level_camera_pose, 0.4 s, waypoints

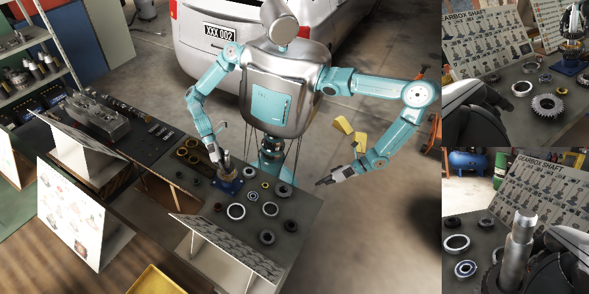R -13 957 759, 50 87 -5, -9 0 -100, 41, tips 13 9 124, 15 84 125, 6 45 63. L 426 975 691, -35 84 42, 77 0 64, 68, tips 15 10 124, 16 -102 125, 7 -44 74. Base. Camera 1105, -3 74 68, 100 4 0
R497739440550587495491500400041t500500500i500500500m500500500 L606744423465584542577500564068t500500500i500500500m500500500 B500500500

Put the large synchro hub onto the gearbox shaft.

R497746440550587496492500400025t506543489i504458489 L607744423466584542577500563067m500500501
